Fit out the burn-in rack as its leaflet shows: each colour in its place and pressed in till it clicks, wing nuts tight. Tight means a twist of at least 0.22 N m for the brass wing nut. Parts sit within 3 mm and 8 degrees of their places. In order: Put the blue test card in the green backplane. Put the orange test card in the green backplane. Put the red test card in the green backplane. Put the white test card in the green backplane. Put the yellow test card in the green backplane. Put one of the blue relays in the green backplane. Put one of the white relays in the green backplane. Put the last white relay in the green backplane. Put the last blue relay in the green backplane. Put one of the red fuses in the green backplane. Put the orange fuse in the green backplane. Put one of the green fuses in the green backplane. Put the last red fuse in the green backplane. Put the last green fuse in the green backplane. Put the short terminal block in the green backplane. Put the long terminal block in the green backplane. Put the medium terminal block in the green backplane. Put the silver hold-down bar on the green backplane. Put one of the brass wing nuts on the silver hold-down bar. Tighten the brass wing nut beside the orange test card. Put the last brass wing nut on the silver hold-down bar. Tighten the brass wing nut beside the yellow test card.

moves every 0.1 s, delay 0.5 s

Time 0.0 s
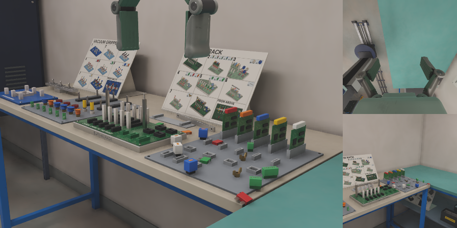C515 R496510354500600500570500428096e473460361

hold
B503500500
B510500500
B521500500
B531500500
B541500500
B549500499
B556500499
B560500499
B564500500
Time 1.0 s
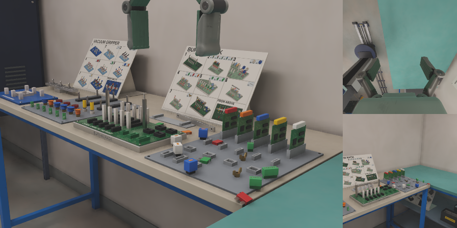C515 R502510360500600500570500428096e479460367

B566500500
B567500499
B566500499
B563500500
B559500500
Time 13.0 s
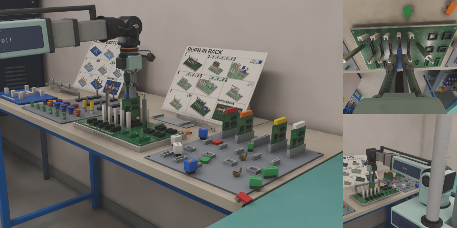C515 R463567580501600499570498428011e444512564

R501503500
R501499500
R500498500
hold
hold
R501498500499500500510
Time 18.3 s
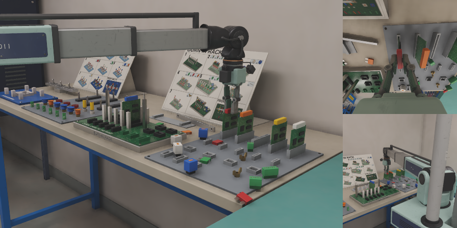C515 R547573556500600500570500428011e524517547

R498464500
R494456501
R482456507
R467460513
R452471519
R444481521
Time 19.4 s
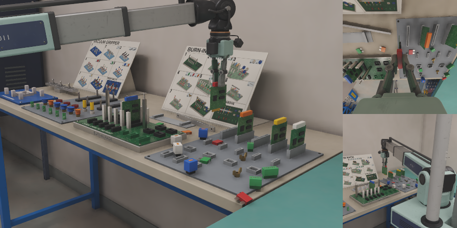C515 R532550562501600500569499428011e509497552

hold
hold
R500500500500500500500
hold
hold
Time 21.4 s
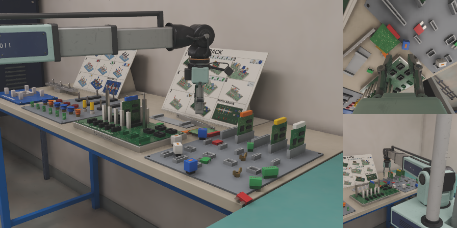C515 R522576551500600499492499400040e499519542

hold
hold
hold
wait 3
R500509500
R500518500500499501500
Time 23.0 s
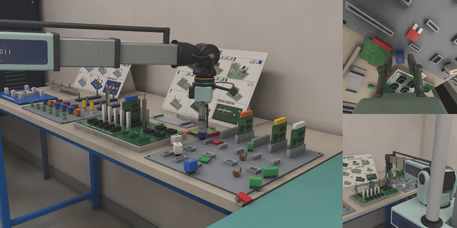C515 R524588549499600499480499402040e502530540

hold
hold
hold
hold
hold
hold
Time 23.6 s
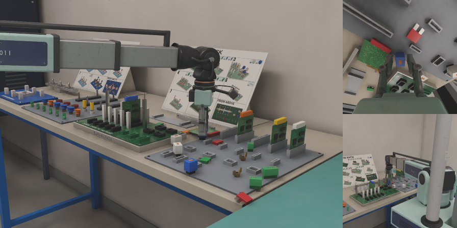C515 R524589549499600499480499402021e502530540

R499493497500505500500
R497487494500512499500
R493487488499524499500
R489492484498535498500
R488499482498538498500
R489503484499535497500
R493509489499523498500
R497512495500512499500
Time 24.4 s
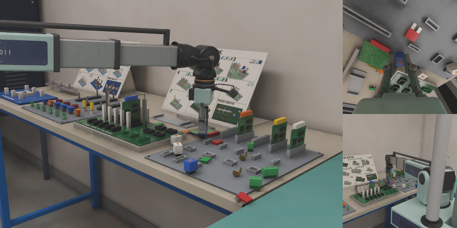C515 R524586547500600500471499404021e500527538

R499510498
R500505500500501500500
R500501500
hold
hold
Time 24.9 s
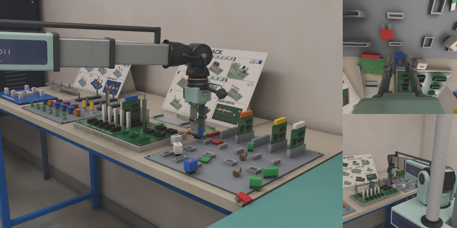C515 R519587541502600497430499429021e495529534

R500500500500500500510
R500500500500500500507
hold
hold
R500494500
R500483500
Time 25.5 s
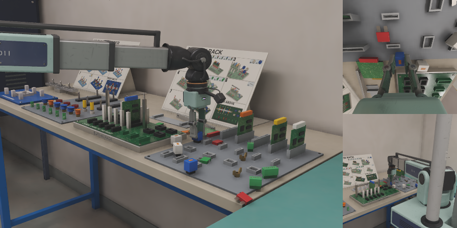C515 R519589540502600497428499430021e495530533

R508474501500490500500
R523470503500473501500
R539470505500456502500
R547472506500446503500
R550473507501442502503
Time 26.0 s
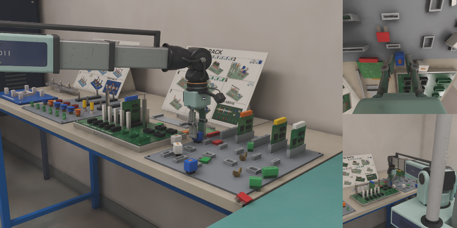C515 R519588540502600497428499430028e495528533

R551474507501440502500
R551475506501441501500
R549475506501442501500
R541482506501450501500
R531493505501463500500
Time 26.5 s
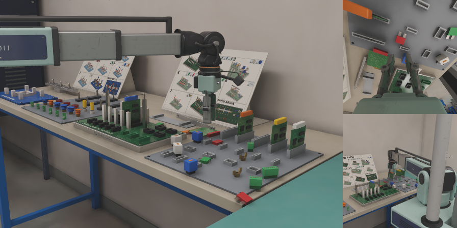C515 R533574542501600498475498403028e511517535

R518502502500477500500
R508503501
R503501500
hold
hold
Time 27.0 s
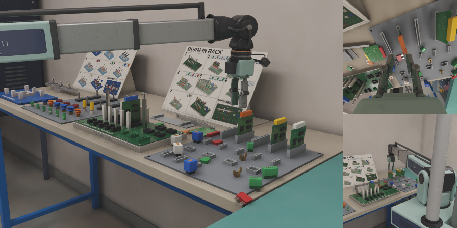C515 R554564545499600500558501418031e532508538

hold
R499509499
R499518499
R499524499501501500500
R500521500
R500514500
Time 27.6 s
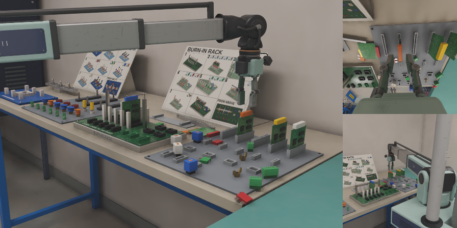C515 R558565546499600500569500427031e534509538

hold
hold
R500500500500500500469
hold
hold
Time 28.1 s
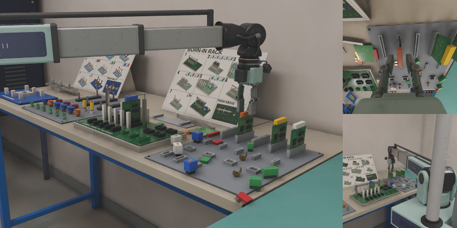C515 R557573545499600501568501427031e534516537

hold
hold
hold
hold
hold
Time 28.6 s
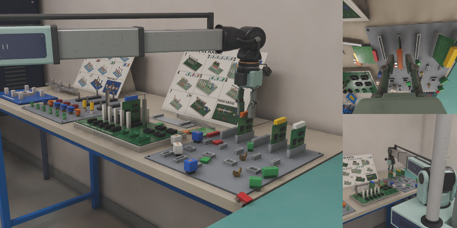C515 R557573545499600501568501427012e534517537

R500489500
R500478500
R499464500
R497456500
R489449503
R478447507
R464455512
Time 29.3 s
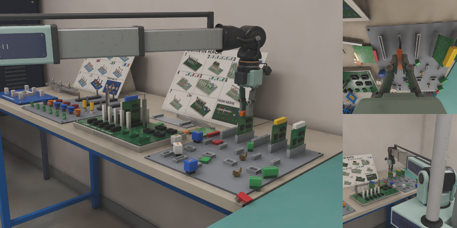C515 R557570545499600501568501427011e534514537

R452467516499499500500
R444479518
R441484519
R440487520500500500500
R440488520
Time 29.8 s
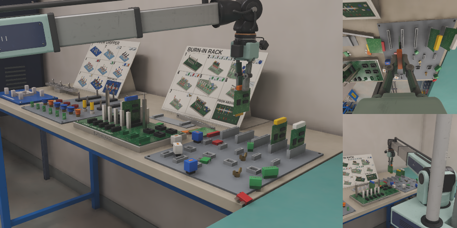C515 R551548547500600501568501427011e527495539

R439488520
R439488519500499500500
R440488519
R440488519
R440488519
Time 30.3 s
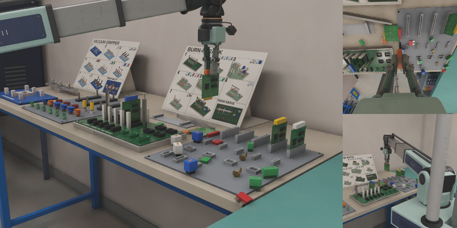C515 R524540556500600500569500427011e501488546

R441489519
R442494519
R445503518
R453518515
R463530512500499500500
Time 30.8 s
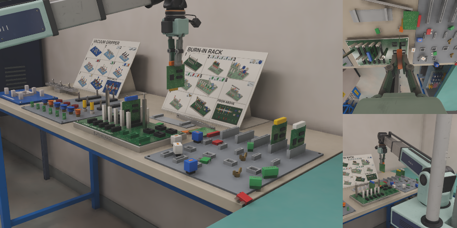C515 R496535565501600500569499428011e475484553

R476540508
R486542505
R494539502
R498531500
R500518500
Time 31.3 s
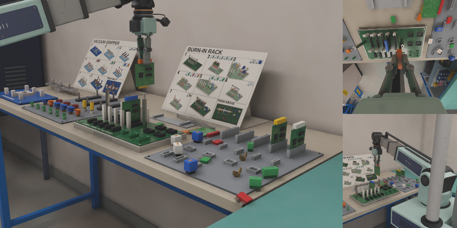C515 R473539572501600500569499428011e453488558

R500508500
hold
R500500500
hold
hold
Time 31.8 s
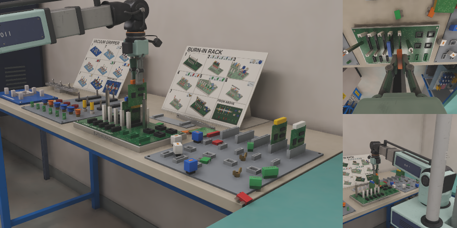C515 R470555574501600500570499428011e450501558

R500501499
R500503499500501501500
R500506499
R500508499
R500513500501500500500
R500518500
R500522500
R500523500
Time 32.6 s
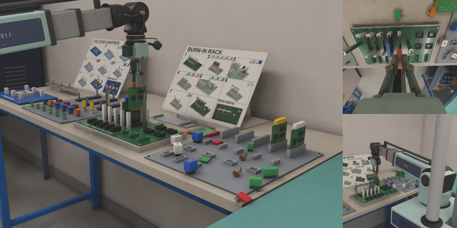C515 R470556573500600500569500428011e450502558

R500521500
R500517500
R500514500
R500513500
R500512500
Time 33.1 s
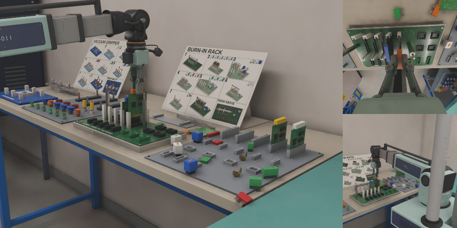C515 R470563573500600501569500428011e450509558

hold
hold
R500503500
R500499500
R500498500
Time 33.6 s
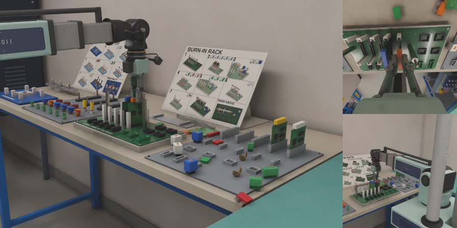C515 R470569573500600501569500428011e450513558

hold
hold
R500498500500500500510
R500498500500500500507
hold
hold
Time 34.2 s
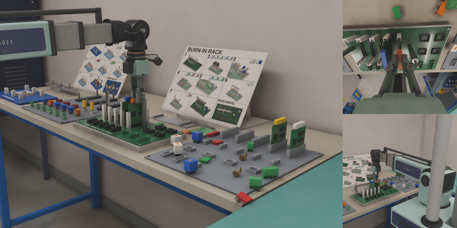C515 R470569573500600501569500428011e450513557

R500495500
R500484500
R502469499500502501500
R506456498501505502500
R519459495504513505500
R536476491508525510500
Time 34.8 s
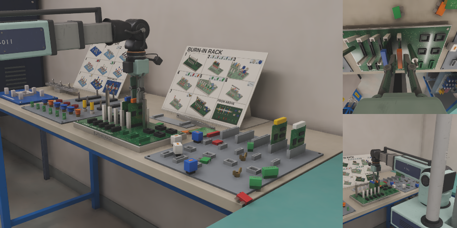C515 R470568573500600501569500428018e450512557

R550498487510534514500
R556516486509538517500
R556525486508538518540
R556530486507538520540
R556530485505537521540
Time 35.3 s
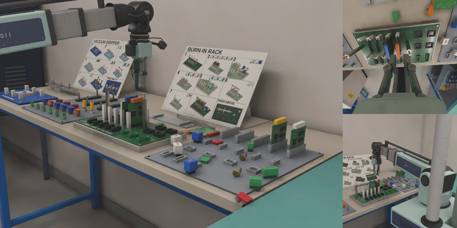C515 R476553572495600506557508418018e458500554

R555530485504536523540
R555530486502535524523
R555530486501534525500
R554529486500533526500
R552528486499531527500
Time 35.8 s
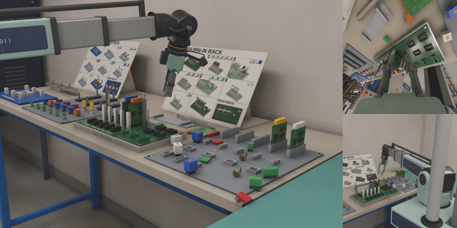C515 R501563565476593527496527404045e492511540

R546525488498526525500
R537520491498519520500
R523513494498512513500
R511506497499506506500
R503502499
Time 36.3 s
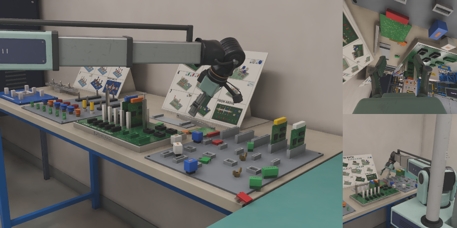C515 R526576559460579546439514422068e524530527

hold
R500500500500500500500
hold
R499504500
R497511500500501498500
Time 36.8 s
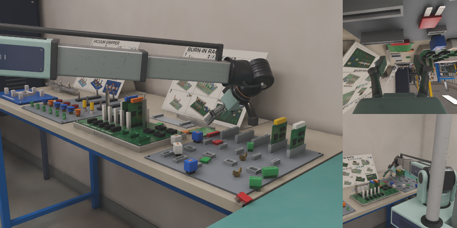C515 R536582556454572552424499435068e538539521

R496518501500501497500
R496520502
R498519502
R498518502
R498514502
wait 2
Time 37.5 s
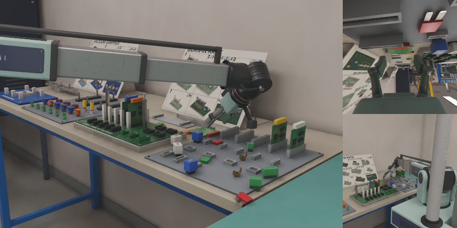C515 R535586557456573553424500435068e536543521

hold
R500500500500500499460
R500500500500500499460
R500500500500500500460
R501500500500500500460
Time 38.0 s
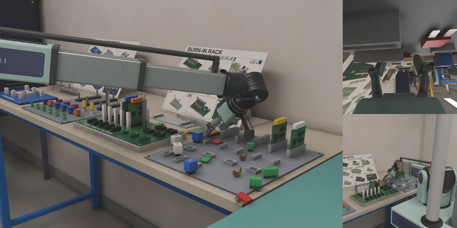C515 R534592557456573553424501436068e535547522

R501500500500500500490
R500500500500500500490
R500500500500500500490
hold
hold
hold
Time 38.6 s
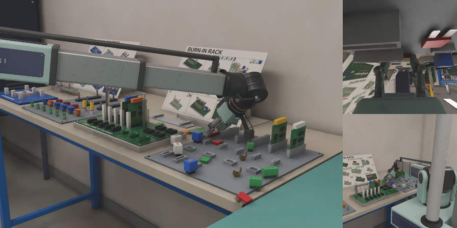C515 R534592557457573553424501436051e535547522

hold
R500489500
R500476500
R499457500
R497445501499500499500
R492438503497500498500
R486437506495500496500
R477441511492500492500
R468446515489499489500
R458455519485499486500
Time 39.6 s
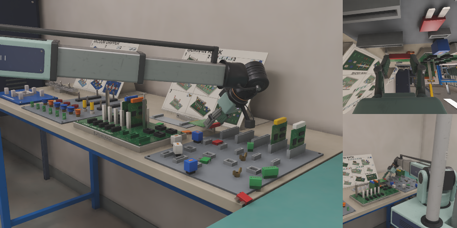C515 R534579557457574552424501436051e534535522

R452464521482499483500
R447475524480499481500
R443482525479499480500
R442487526478499480500
R442490526478499479500
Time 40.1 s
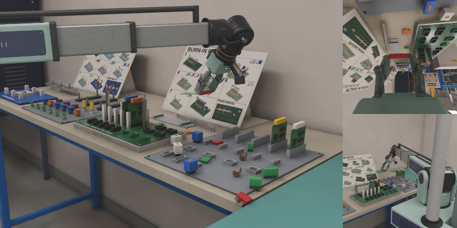C515 R523553563468585541424502435051e518507532

R441491526477499479500
R441491527477499479500
R441490527477499480500
R441490526477500480500
R442490526477500480500
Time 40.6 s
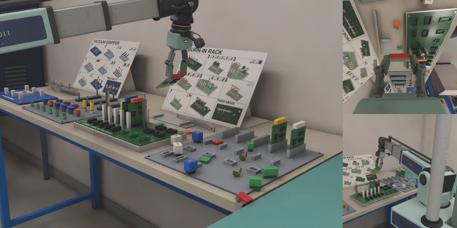C515 R497545574497600509426503433051e478493556

R442491526478499480500
R445499525478499482500
R450510522480500483500
R462525517485500487500
R475537511490500492500
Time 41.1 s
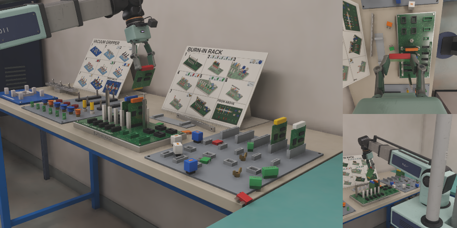C515 R471541586529592473428502431051e438493583

R488539505
R495533502
R499520501500500500500
hold
hold
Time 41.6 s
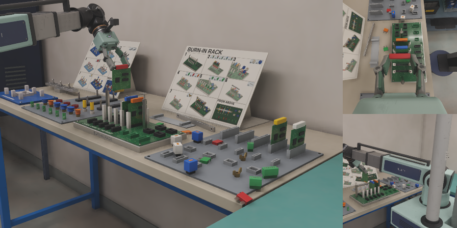C515 R450547595549571450429500430051e411508601

R500500500
hold
hold
R500502500
R500503499
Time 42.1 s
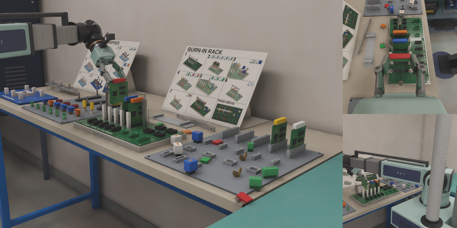C515 R449556596550570449429500430051e410516602

R500506499
R500509499
R499514500
R499518500
R500521500
R500522500
R501519500
R501516500
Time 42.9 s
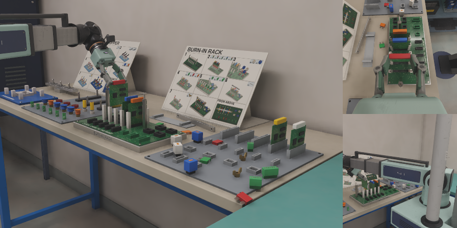C515 R449558595550570449429500430051e410519602

R501513499
R501513499
R501512499
hold
hold
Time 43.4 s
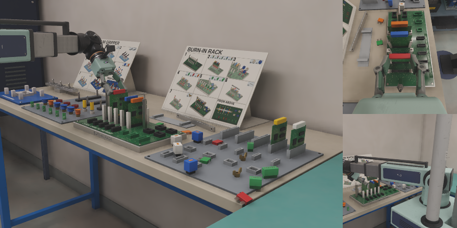C515 R449567595550570449429500430051e410526602

R501503500
R500500501
R500499501
hold
hold
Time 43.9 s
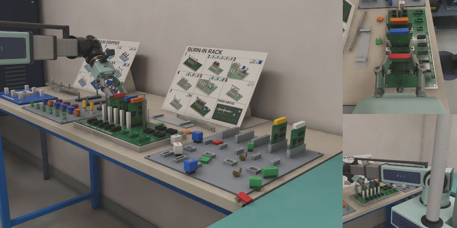C515 R449569595551569449429500430051e409528602

R500499501501500500510
R500499501501500500505
hold
hold
hold
